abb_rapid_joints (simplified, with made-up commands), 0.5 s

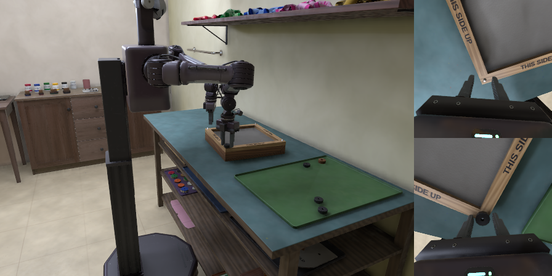R joints 90 27 -108 106 -72 -6 138, 412 -81 92, 0 0 -100, 50 -87 0, 43. L joints 98 52 -114 110 -72 -1 121, 434 233 119, 0 0 -100, -44 -90 0, 40. Torso joints 828. Base. Camera -109 -1339 608, 29 89 -34, 95 -31 0
T_ROB_R: MoveAbsJ [89.7,27.5,-108.3,106.2,-72.2,-5.7,138.2], v10, fine, tool0;
T_ROB_R: g_MoveTo 43.1;
T_ROB_L: MoveAbsJ [98.4,51.9,-114.2,110.3,-71.9,-1.2,121.3], v10, fine, tool0;
T_ROB_L: g_MoveTo 40.3;
Set_torso [828.1];
Set_base [0.0,0.0,0.0];

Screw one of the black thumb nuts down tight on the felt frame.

T_ROB_R: MoveAbsJ [93.8,26.2,-112.9,107.0,-68.7,-3.0,98.3], v40, fine, tool0;
T_ROB_R: g_MoveTo 37.2;
T_ROB_L: MoveAbsJ [98.6,52.0,-114.0,110.5,-72.2,-1.1,121.3], v10, fine, tool0;
Set_torso [825.7];
